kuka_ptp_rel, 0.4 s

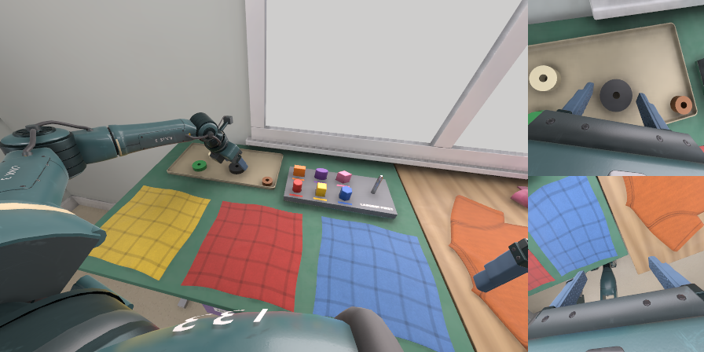R joints 106 69 -89 131 -75 98 -117, 328 -257 965, 0 0 -100, 0 -100 0, 110. L joints 76 62 -87 87 -105 52 16, 585 362 817, 48 -10 -87, -23 -97 -1, 77. Torso joints 315. Base. Head 24 41. Camera 106 34 1250, 69 31 -66, 41 -91 0

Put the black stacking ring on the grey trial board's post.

L: PTP_REL {A1 -1.01, A2 -0.27, A3 -0.23, A4 -0.50, A5 -0.48, A6 -1.18, A7 0.07}
